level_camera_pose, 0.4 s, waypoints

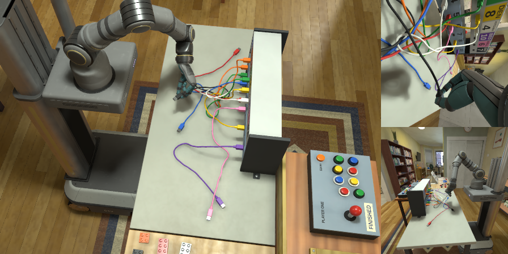R -31 1158 842, -47 78 -41, 65 0 -76, 3, tips 13 28 104, 13 50 106, 5 38 53. Base. Camera 1262, 0 86 52, 100 0 0
R492789460453578459565500424003t500500500i500500500m500500500 B500500500

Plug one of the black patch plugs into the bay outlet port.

R503786430480578441595500468000t501511497i502490497
